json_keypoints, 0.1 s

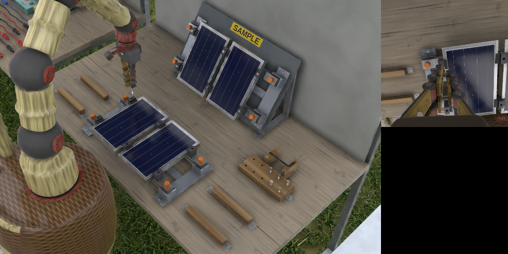R 504 233 181, 0 -1 -100, -6 -100 1, 6. Base. Camera -280 -1014 1475, 45 52 -73, 75 -66 0
{"arm": {"points": [504.5, 234.5, 301.0, 504.8, 246.1, 180.9, 503.2, 220.6, 181.1]}, "base": [0.0, 0.0, 0.000]}

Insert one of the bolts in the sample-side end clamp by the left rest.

{"arm": {"points": [504.2, 241.5, 289.0, 504.2, 251.6, 169.0, 502.8, 231.7, 169.0]}, "base": [-0.1, -0.2, 0.000]}
